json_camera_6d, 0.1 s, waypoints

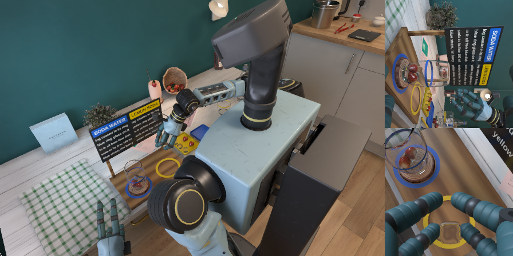R -125 63 937, -49 73 48, -19 -62 76, 7, tips 19 -13 130, 19 10 129, -19 18 131, -19 -16 131. L -246 274 703, -29 -56 78, -1 -81 -59, 112, tips 19 66 131, 19 -66 131, -19 -66 131, -19 66 131. Base. Camera 823, -4 -76 -65
{"right": {"position": [-0.125, 0.063, 0.937], "rotation": [-0.851, -0.284, -0.442, -0.187, -0.623, 0.759], "gripper": 0.007, "thumb": [0.019, -0.013, 0.130], "index": [0.019, 0.010, 0.129], "middle": [-0.019, 0.018, 0.131], "ring": [-0.019, -0.016, 0.131]}, "left": {"position": [-0.246, 0.274, 0.703], "rotation": [-0.958, 0.176, -0.225, -0.010, -0.807, -0.590], "gripper": 0.112, "thumb": [0.019, 0.066, 0.131], "index": [0.019, -0.066, 0.131], "middle": [-0.019, -0.066, 0.131], "ring": [-0.019, 0.066, 0.131]}, "base": [0.000, 0.000, 0.000]}

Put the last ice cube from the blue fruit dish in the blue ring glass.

{"right": {"position": [-0.160, 0.072, 0.900], "rotation": [-0.809, -0.249, -0.533, -0.299, -0.605, 0.738], "gripper": 0.004, "thumb": [0.019, -0.010, 0.129], "index": [0.019, 0.007, 0.128], "middle": [-0.019, 0.008, 0.128], "ring": [-0.019, -0.006, 0.128]}, "left": {"position": [-0.245, 0.273, 0.703], "rotation": [-0.959, 0.174, -0.225, -0.008, -0.807, -0.591], "gripper": 0.112, "thumb": [0.019, 0.066, 0.131], "index": [0.019, -0.066, 0.131], "middle": [-0.019, -0.066, 0.131], "ring": [-0.019, 0.066, 0.131]}, "base": [0.000, 0.000, 0.001]}
